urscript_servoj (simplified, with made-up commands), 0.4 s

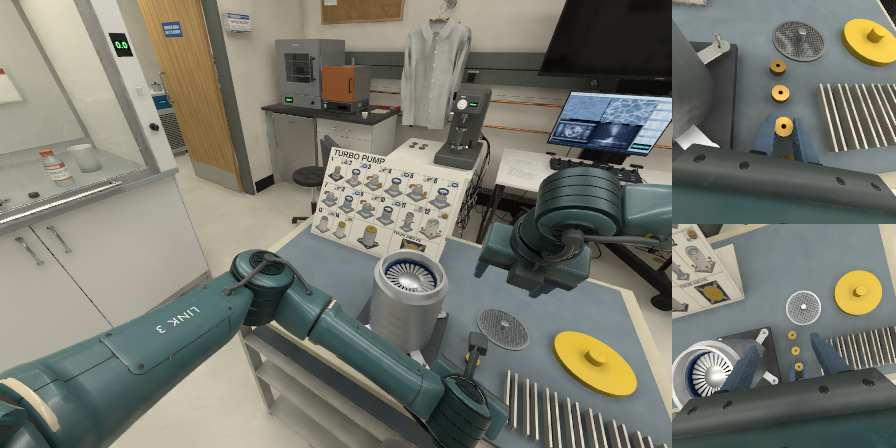R joints 110 48 -105 120 -104 83 93, 468 -203 228, 41 -13 -90, -34 -94 -1, 72. L joints 71 -7 -112 94 -159 66 90, 393 -184 29, 59 -39 -70, -57 -82 -2, 23. Torso joints 462. Base. Head 11 34. Camera 116 18 548, 81 16 -57, 20 -98 0
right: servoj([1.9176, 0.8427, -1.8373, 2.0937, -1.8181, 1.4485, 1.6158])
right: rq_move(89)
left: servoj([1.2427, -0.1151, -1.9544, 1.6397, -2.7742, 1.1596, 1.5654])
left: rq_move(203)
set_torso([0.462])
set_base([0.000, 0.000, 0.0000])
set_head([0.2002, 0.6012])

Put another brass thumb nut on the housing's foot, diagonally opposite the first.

right: servoj([1.9093, 0.8419, -1.8476, 2.1026, -1.8444, 1.4436, 1.6295])
left: servoj([1.3024, -0.0764, -1.9007, 1.7433, -2.7123, 1.2101, 1.6106])
left: rq_move(254)
